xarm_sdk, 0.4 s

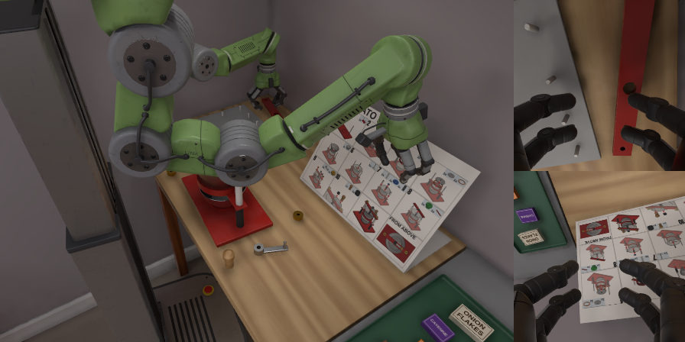R 523 -301 303, 31 0 -95, 0 100 0, 44, tips 19 -30 146, 18 30 146, -18 30 146, -18 -30 146. L 512 398 58, -1 -1 -100, 100 -5 0, 51, tips 18 36 137, 18 -31 131, -18 -31 131, -18 31 131. Base. Camera 31 -741 794, 27 71 -65, 93 -36 0
right.set_servo_cartesian([523.1, -301.5, 303.1, 179.9, 18.1, 179.8])
right.set_gripper_position(293)
right.move_thumb(18.5, -29.5, 146.2)
right.move_index(18.4, 30.0, 146.4)
right.move_middle(-18.4, 30.0, 146.3)
right.move_ring(-18.4, -29.6, 146.3)
left.set_servo_cartesian([512.4, 397.9, 57.8, -179.7, 0.5, 86.9])
left.set_gripper_position(343)
left.move_thumb(18.4, 36.2, 137.5)
left.move_index(18.4, -30.8, 130.9)
left.move_middle(-18.4, -30.7, 130.6)
left.move_ring(-18.4, 31.2, 131.4)
base.move(0.0, 0.0, 0.0)

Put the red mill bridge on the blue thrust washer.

right.set_servo_cartesian([524.0, -301.7, 302.6, 179.9, 18.0, 179.8])
right.move_thumb(18.5, -30.2, 146.4)
right.move_index(18.4, 30.3, 146.4)
right.move_middle(-18.4, 30.4, 146.4)
right.move_ring(-18.4, -30.5, 146.4)
left.set_servo_cartesian([541.3, 404.7, 38.8, -180.0, 0.0, 87.1])
left.set_gripper_position(307)
left.move_thumb(18.4, 31.2, 131.2)
left.move_index(18.4, -28.8, 130.4)
left.move_middle(-18.4, -29.6, 130.6)
left.move_ring(-18.4, 29.0, 130.2)
base.move(0.1, 0.0, 0.0)
